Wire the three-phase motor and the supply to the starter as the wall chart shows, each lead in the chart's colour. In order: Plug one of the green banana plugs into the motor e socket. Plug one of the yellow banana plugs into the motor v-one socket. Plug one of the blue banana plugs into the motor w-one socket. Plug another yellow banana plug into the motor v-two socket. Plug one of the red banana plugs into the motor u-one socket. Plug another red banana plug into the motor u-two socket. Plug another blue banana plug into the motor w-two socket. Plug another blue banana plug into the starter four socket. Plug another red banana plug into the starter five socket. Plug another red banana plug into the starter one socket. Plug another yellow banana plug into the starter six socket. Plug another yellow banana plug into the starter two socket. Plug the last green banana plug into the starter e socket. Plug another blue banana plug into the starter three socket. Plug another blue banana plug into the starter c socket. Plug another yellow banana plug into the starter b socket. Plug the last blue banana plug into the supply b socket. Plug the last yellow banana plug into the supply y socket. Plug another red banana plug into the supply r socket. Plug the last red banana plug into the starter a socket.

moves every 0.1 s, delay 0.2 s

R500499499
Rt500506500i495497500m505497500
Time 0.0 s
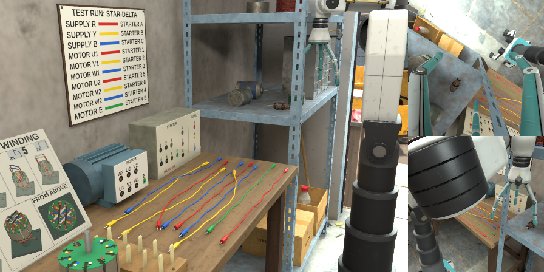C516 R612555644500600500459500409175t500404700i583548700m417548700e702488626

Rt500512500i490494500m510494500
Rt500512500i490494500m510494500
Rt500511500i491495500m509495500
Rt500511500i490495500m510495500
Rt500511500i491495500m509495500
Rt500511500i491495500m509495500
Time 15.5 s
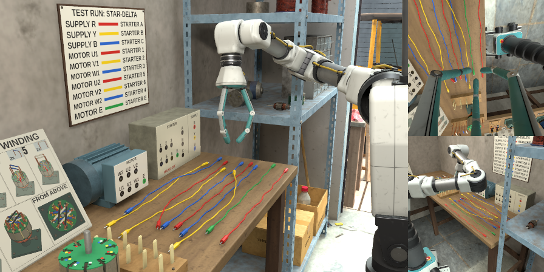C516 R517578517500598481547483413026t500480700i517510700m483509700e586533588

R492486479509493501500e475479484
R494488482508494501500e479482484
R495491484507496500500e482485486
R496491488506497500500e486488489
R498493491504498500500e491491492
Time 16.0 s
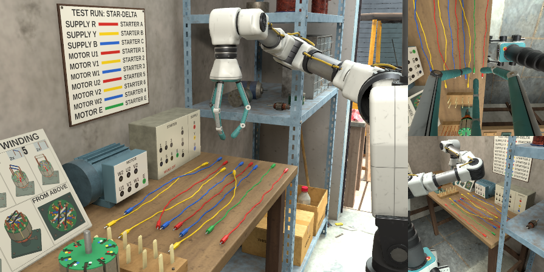C516 R513572508500600495556496417026t500480700i517510700m483509700e572522580

hold
R500499497501499500500
hold
hold
hold
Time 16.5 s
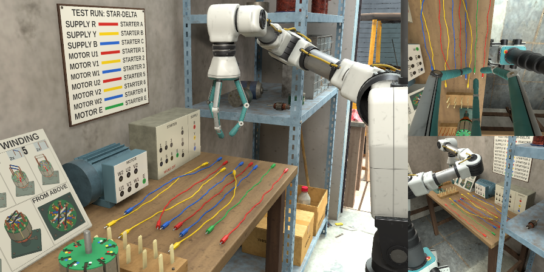C516 R512571506501600500558499419026t500480700i517510700m483509700e567518576

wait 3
R501499498
hold
hold
R496500489
R491503479500499501500
R485512469500494501500
R483523465499488501500
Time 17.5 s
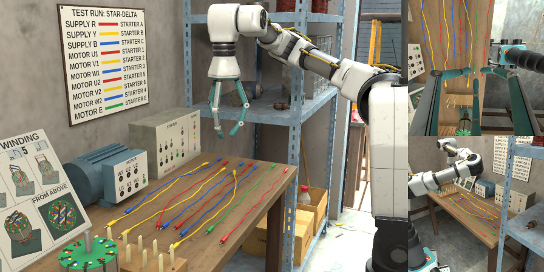C516 R512571505500600500558500419026t500480700i517510700m483509700e567518575

R485536469498481502500
R489547476496476503500e487534499
R494556484496473504500e496539506
R497560491496472505500
R499562495497474504500
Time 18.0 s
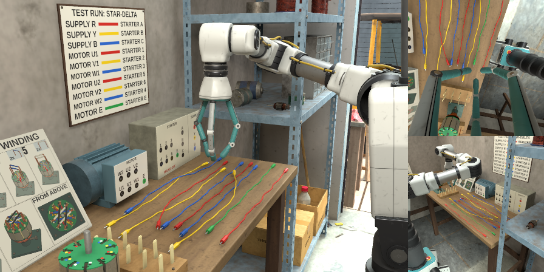C516 R505584492499600497576499435026t500480700i517510700m483509700e556525570

R500560497498478504500
R501555498499484503500
R501549499499490502500
R501540499500495501500
R500531499500498501500
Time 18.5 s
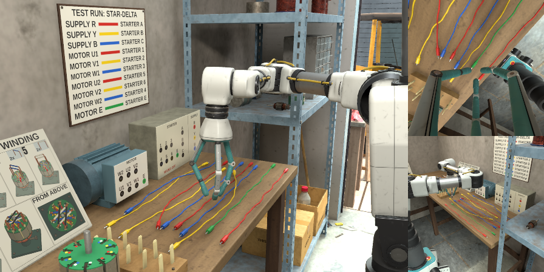C516 R505610490496600492593501463026t500480700i517510700m483509700e557542573

R501519499
hold
hold
R500499498
hold
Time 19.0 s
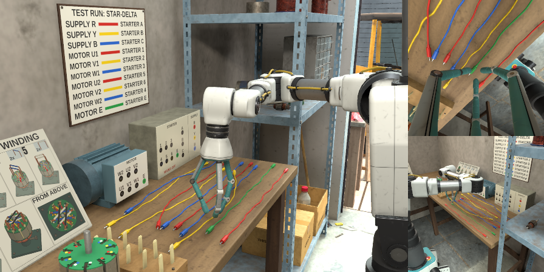C516 R505621491495600492594502466026t500480700i517510700m483509700e558551573

hold
hold
R500508498500498500500t500503500i497499500m503499500
R499518496500497500500t500503499i496498499m504498499
R499526495t500509497i489494496m511494496
R499526495500498500500t500501500i499499500m501499500e500513498
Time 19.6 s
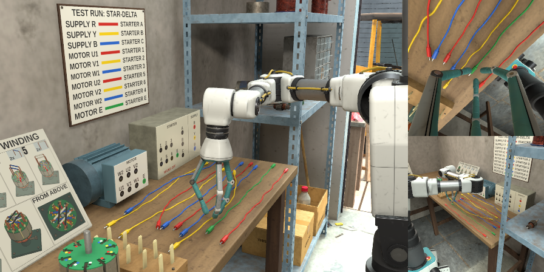C516 R504622490495600492594502467023t500482700i515509700m485509700e558551573

R499523496t500506499i493496498m507496498
R499517497t500498502i504502502m496502502
R500510499
Ri505502502
R501503499i501499502m501499501
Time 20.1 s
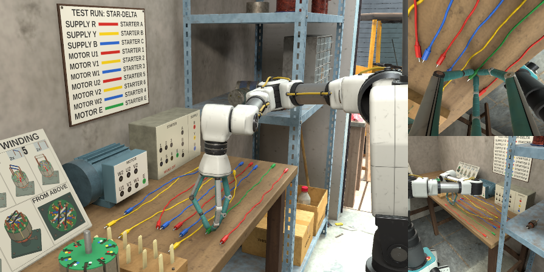C516 R504632489495600492595502469012t500485699i510507698m490506698e557556572

Ri503501501m503498500
Rm504497500
Rt500501500i502500501m501499500
Rt500507498i493495498m509494496
Rt500515495i484490494m518489492
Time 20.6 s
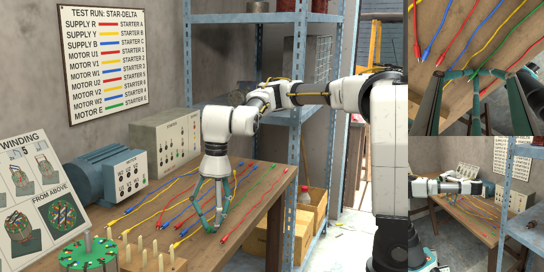C516 R504632489495600492595502469013t500485699i510507698m489507700e557556572

Rt500520492i478486490m523486489
Ri481487491m516488492
Rt500518493i482486491m513487493
R502502498
hold
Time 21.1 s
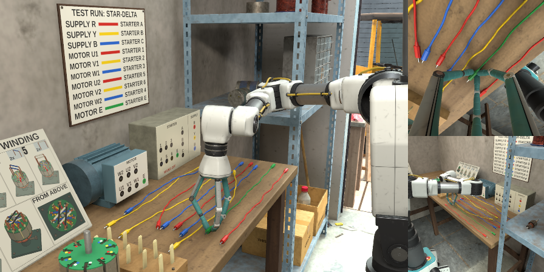C516 R503632489495600492595502469006t500487698i507505697m496505697e557557572

hold
R502498498t500518494i483486491m512486493
R501493498
R501485499
R499477502500501500500t500517494i488487493m508488495
R496470507500506500500t500514495i491489495m504490497
R493466512501512500500
R488466518501520500500i491489495
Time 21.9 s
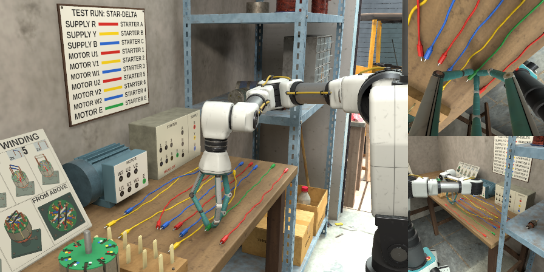C516 R504628489495600491595502469006t500486698i506505697m495504697e557554572

R486471522502526500500
R484477526502530501500
R483483527502531502500
R482487528502532503500t501516495i492488495m504490497e508491506
R482491528502532503500e507493505
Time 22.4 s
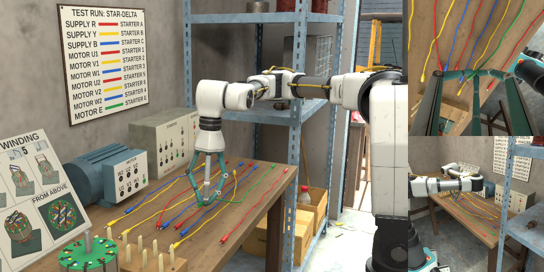C516 R498616497493600495582503443006t500486698i506505697m495504698e559548574

R481494528502532504500e506495505
R481496528501532504500i492488495m503490498
R480498529501532505500
R479499530500531505500
R478502530500531505500t501517494m502490497
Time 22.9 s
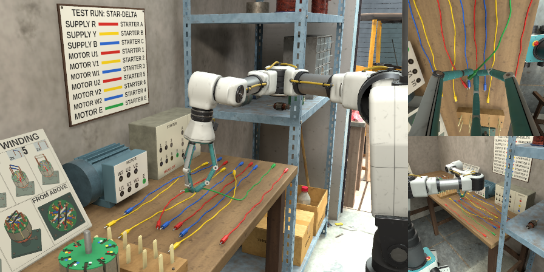C516 R490612510487599501546507412006t500486699i506505697m494504698e561545576

R476504530499531506500
R474506531499531506500
R473508532499530506500
R472510531498527505500
R471512529498523505500e497508497
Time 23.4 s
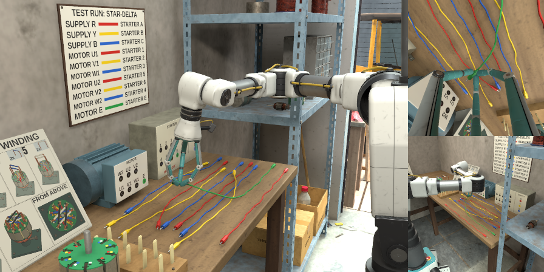C516 R479613524482598508500508400006t500486699i506504697m494504698e563547577

R471513525498517503500
R473513521499510502500
R477512516
R482510512
R489505507
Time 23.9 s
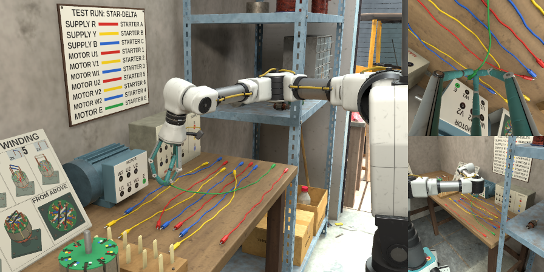C516 R466619537480597511468504405006t500486699i506504697m494504698e560550575

hold
Ri493487495m501491498
hold
hold
hold
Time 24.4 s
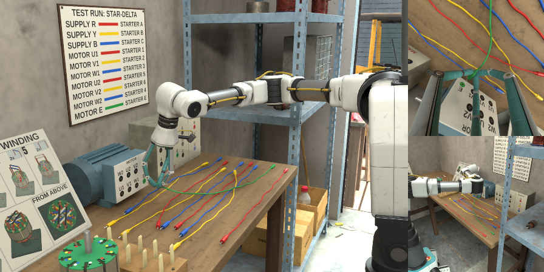C516 R461622540480597511468504405006t500486699i506504697m494504698e558552573

Rt501518493
hold
hold
Rt501516494i492487495
R500499499
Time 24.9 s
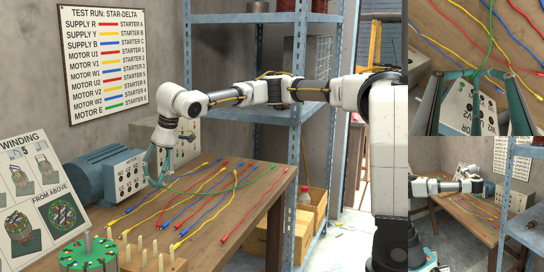C516 R461622540479597511468504405006t500486698i506505697m494504698e558552573

R498499501500499500500
R495499503501498500500t501517494
R493499504501497500500
R493499505501497500500
R494499504
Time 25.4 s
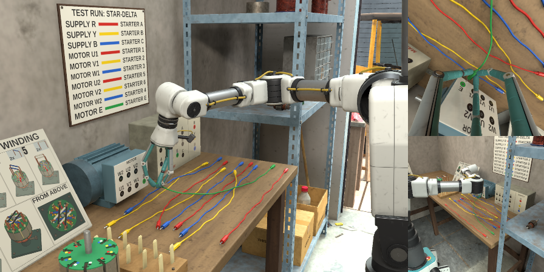C516 R460622541479597511468504405006t500486698i506504697m494504698e558552573

R495498503
R495498501
R495497501
R496496501
R496495502
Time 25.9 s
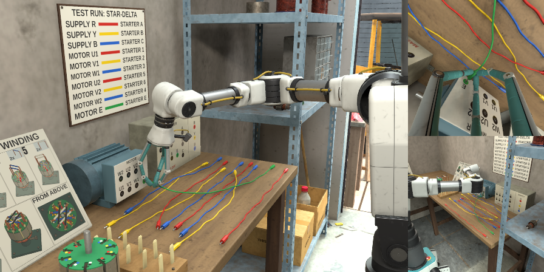C516 R457622543479597511471504404006t500486698i506504697m494504698e557552572

R495495503t501518494i491487495m502490498
R495496503t501520493i489485493m505488497
Rt501521492i486483491m507487495
Rt501521492i485482491m508486495
Rt501520493m507486495
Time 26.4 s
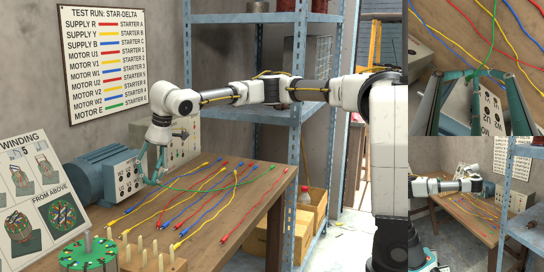C516 R456621544480597511471504404006t500486698i507505697m494504698e556551571

Rt501520493m506486495
hold
hold
R500498499t501514495i489488494m504492497
R501498499501500501500t500504499i497496499m501497500
R502499498502501504500t500499500i501500500m499500500
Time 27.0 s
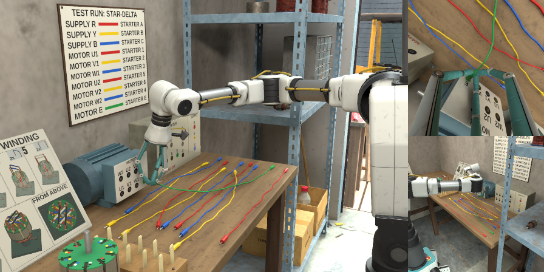C516 R456621544480597511471504404006t500486698i507504697m495503698e556551571

R504500498503503507500t500499500i501501500m499500500
R505501498504504509500t500499500i502501500m498501500
R505502498504504509500t500499500m498501500
R504501497503503507500i502500500
R502500498m499500500e505500504
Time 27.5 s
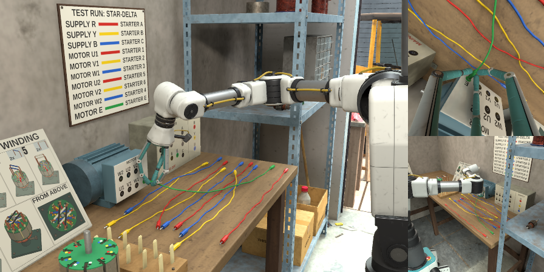C516 R456621544473595514468505405010t500483699i508505698m494505698e558553573

Rt500501500
Ri501501502m500499501
Rt500504501i499500502m502498501
hold
Rt500501500i496498500m498500500
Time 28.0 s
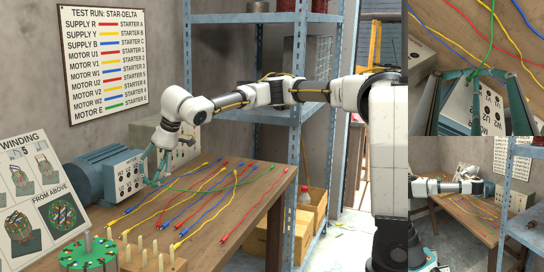C516 R456621544468593517465505406013t500483699i511506698m492506699e560553575

Rt500499500i495497500
hold
Rt500512496i490494495m513492495
Rt500522492i478487488m525485489
Rt500521492i478486488m523486489
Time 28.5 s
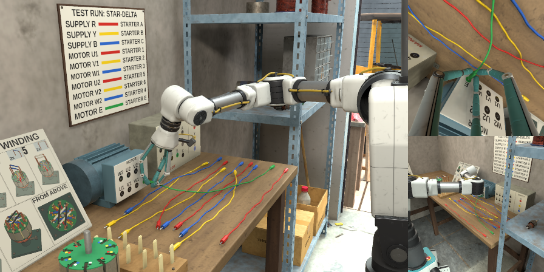C516 R456621544468593517465505406011t500483700i507505700m491506699e560553575

Rm519485490
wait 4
R500498500
Ri480485489m518484490
hold
Rt500521492i478484487m519483489
Rt500524491i475483485m522481487
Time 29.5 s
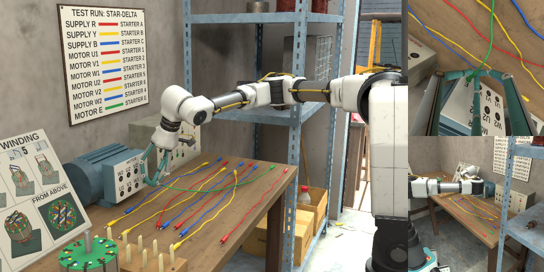C516 R456621544468593517465505406005t500486699i505504699m496505698e560553575

Rt500526489i472481483m525479485
Rt500532486i466477478m531475480
R498499499t500535484i462475475m535473476
R497499500t501536483i461475474m535472475
R495499500
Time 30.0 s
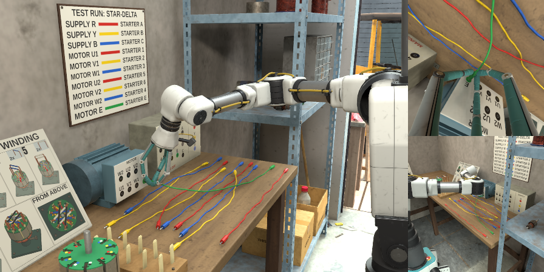C516 R456621544468593517465505406004t500487699i505504698m497505698e561553575

R494498502t501536483
R492497502
R492497503
R491497503
R491497503t501535484i462474475m534471476
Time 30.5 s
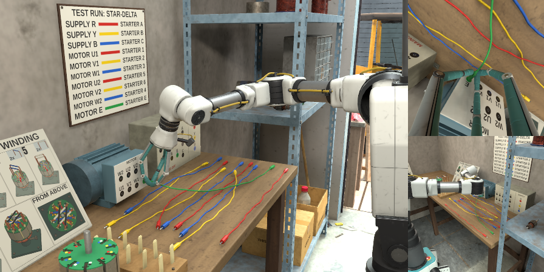C516 R456622544469594517465505406004t500487698i505504698m498505697e560553574

hold
R494497502
Rt500536483i459476473m538475474
hold
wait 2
R497497500t500527489i468481482m529480483
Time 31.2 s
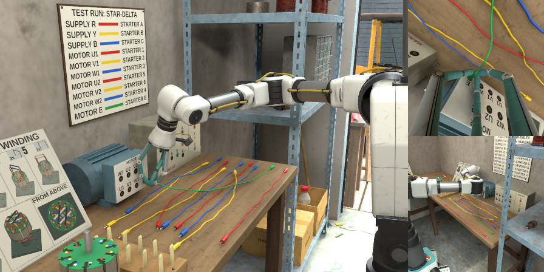C516 R455622545469594517465505406004t500487698i506504698m499505697e559553574

R500498499t500509497i489493495m510493495
R500498498t500499500i501500500m499500500
Rt500499500i501500500m499500500
Rt500499500i501501500m499501500
Rt500499500i501501500m498501500
Rt500496500i505503500m494503500
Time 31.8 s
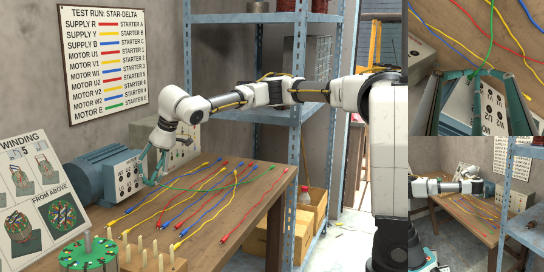C516 R455621544468593517465505406009t500484699i508505699m497506698e559553574

Rt500494500i508504500m490503501
Ri506503500m491502501
R501498499t500498501i504502501m489502502
R504490496t500501501m488502502
R508480492500501500500t500503500i501500500m487501502
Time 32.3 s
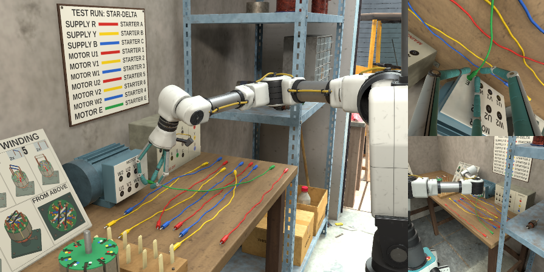C516 R455621544468593517466505406022t500478699i516509699m491509698e559553574

R509470485498507501500t500502500m488501502
R509466478495514501500m492500501
R505469475491524502500m501500500
R501474476489531503500m504500499e488494491
R498483478488536504500m505500499e486498489
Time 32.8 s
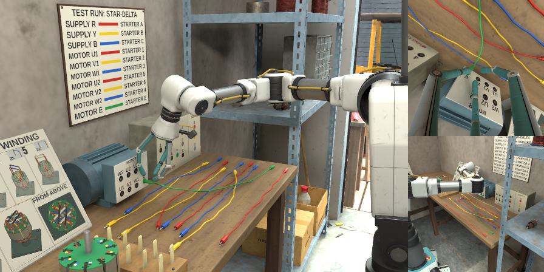C516 R458612539469593517456502410030t500480699i517510699m477510700e559550575

R496487480488537504500e485500488
R494490480488538504500e485503487
R494493481488538504500
R493495482488538504500
R492497482489538504500
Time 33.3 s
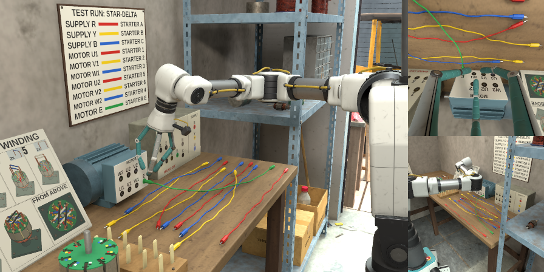C516 R456606531472595516417485446027t500480699i517510699m482510699e553549570

R491498483489538504500
R490500482490538505500
R490502482490539505500e486508484
R489505482490539504500e486508483
R489508483491536504500
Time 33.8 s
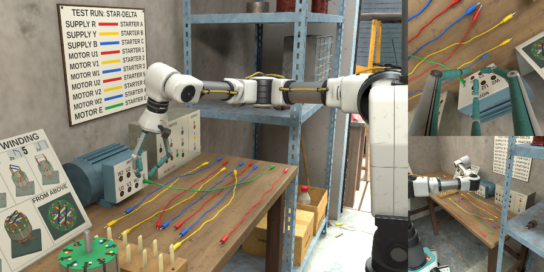C516 R453605523475596515403475502027t500480699i517510699m482510699e547552563

R489512485492531503500
R487519487494522502500
R485527488497514501500
R486532491
R489531495
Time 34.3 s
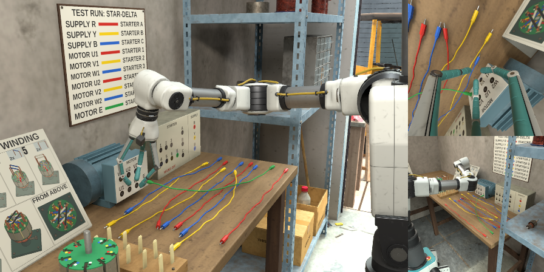C516 R448611517478597514417474549027t500480699i517510699m482510699e541557555

R494520498500500501500
R498511500
hold
hold
hold
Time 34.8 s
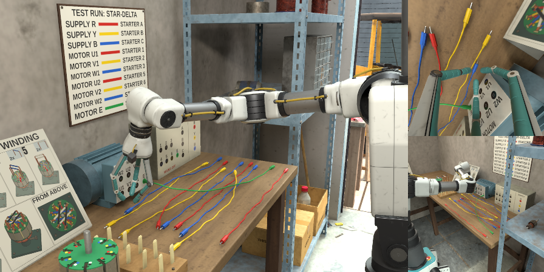C516 R444621516478597514418474552027t500480699i517510699m482510699e539562551

R499506500
R497514501
R495521502
R494523503e500508497
R495520502
R497515501500500501500
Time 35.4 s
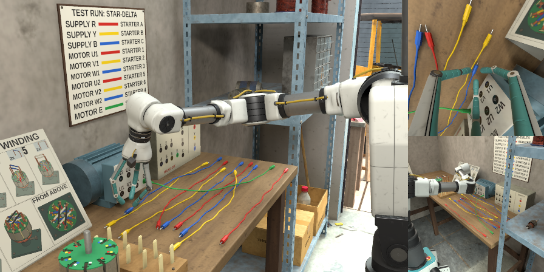C516 R443625516478597514418474552027t500480699i517510699m482510699e539564550

R503509497
R509504494
R513503491
R514502490t500495501
R515501489t500494502m501499500
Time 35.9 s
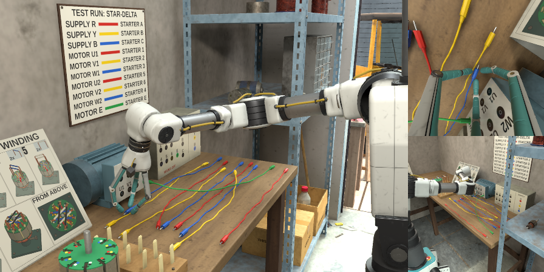C516 R442631516478596514419474552024t500484698i517510699m482510699e540567550

R515501490t500493502m501498500
R515501490t500492502
R515502490t500492502
R515502489t500491502
R515501490t500491503
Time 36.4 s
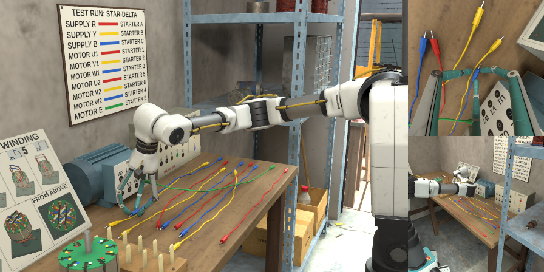C516 R448631513477596514419473552024t500484698i517510699m483510699e542568552

R511495492t500491503
R506488496t500491503e500493503
R501482499
R499478500t500500499
R499476500t500505498m500501500
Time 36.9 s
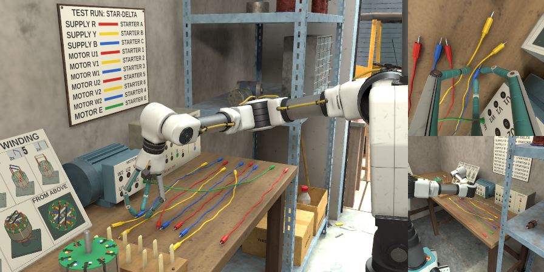C516 R453630510477596514419474552030t500475701i517510699m483509699e543569554

R500478499t500506498
R500484499
R500491499
hold
hold
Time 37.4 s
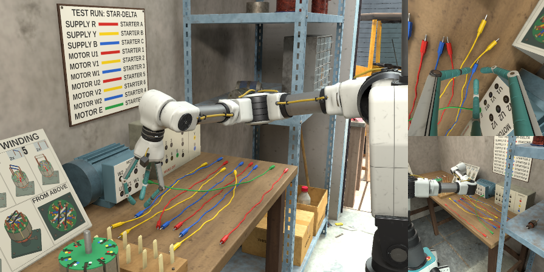C516 R452621510478596514419474552027t500479699i517510699m483510699e542564554

R500499498500499499500
R497499495501493498500
R493499491502484497500
R492499490504474496500
R493499492505467495500
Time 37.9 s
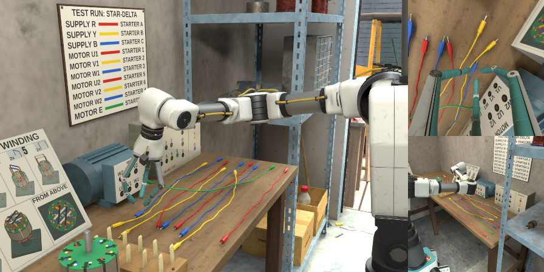C516 R452621510478597513417474550027t500480699i517510699m483510699e541564554

R494498493505463494500e494487496
R495499494505462494500e495487497
R496499495505461494500
R496499495505461494500
R496499495504461494500
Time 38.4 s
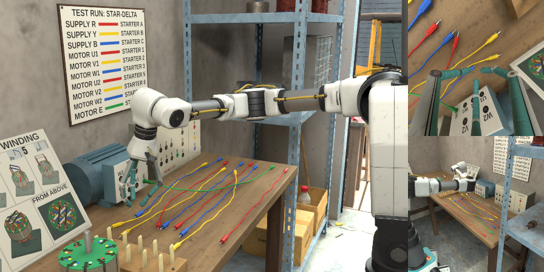C516 R449621507480598510402480505027t500480699i517510699m483510699e539559551

R496499495504461495500
R496498496503461495500
R497498496503461496500
R497498496503461496500e496491496
R497499495503460497500
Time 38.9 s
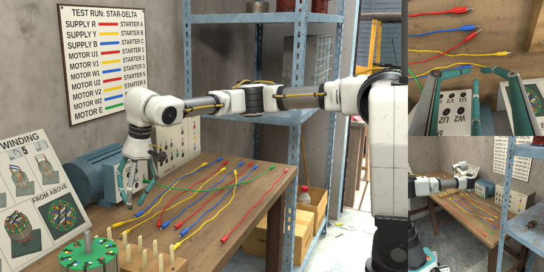C516 R447621505484599506415489449027t500480699i517510699m483510699e537556550

R496499496503460497500
R496499495503460497500
R496499495502461497500
R497499495502461498500
R497498496502461498500
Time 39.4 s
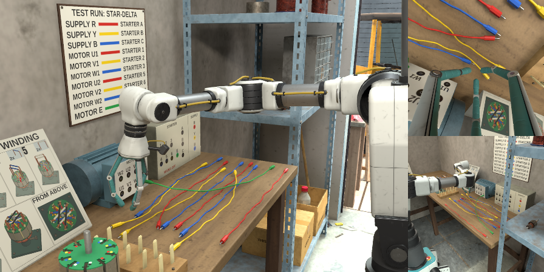C516 R446621503487599501458496410027t500480699i517510699m483510699e535553548

R497499496502460499500e496495494
R496498495501460499500
R496499494501460500500
R495499494501460500500
R495499494501461500500
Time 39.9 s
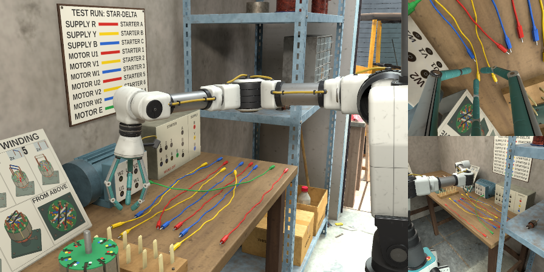C516 R444621501491600497515499401027t500480699i517510699m483510699e534551545

R495499494501463501500
R495498493501467501500
R495499492501476501500
R494499492501485501500
R496499493501492501500
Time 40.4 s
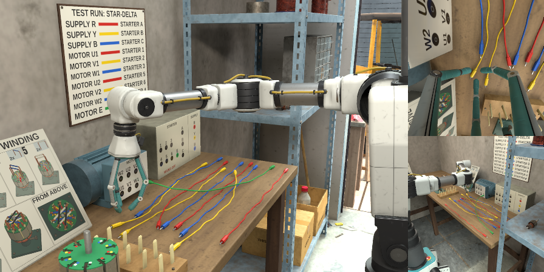C516 R442621499493600493566500425027t500480699i517510699m483510699e532551542

hold
hold
hold
R500508497t500502500i498499500m502498500e499502497
R500518495t500504500i496498500m504497500
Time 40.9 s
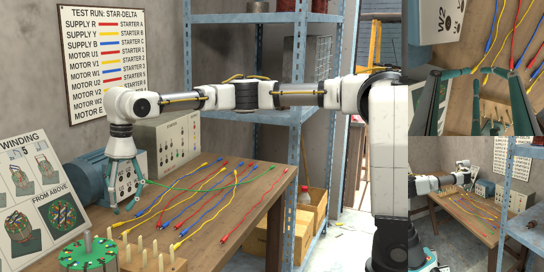C516 R440621497493600493576501435027t500480699i517510699m483510699e530551539

R500526495500499500500t500504500
R500527496t500503499i496498499m504498499
R499523497t500509497i489493496m511493496
R499517497501500501500t500501499i498499499m502499499
R500509498t500505499i493496498m507496498
